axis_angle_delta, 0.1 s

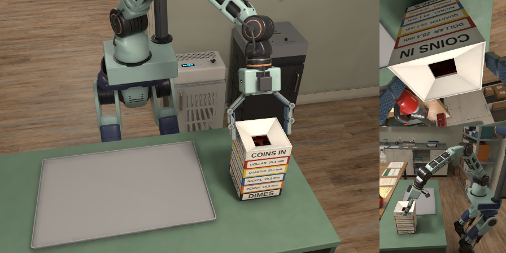R 652 275 184, 45 -4 -89, 7 100 -1, 138. Base. Camera 1360 -93 864, -75 18 -64, 23 97 1

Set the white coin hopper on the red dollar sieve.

position: -0.1 0.0 0.6
base: 0.0 0.0 0.0
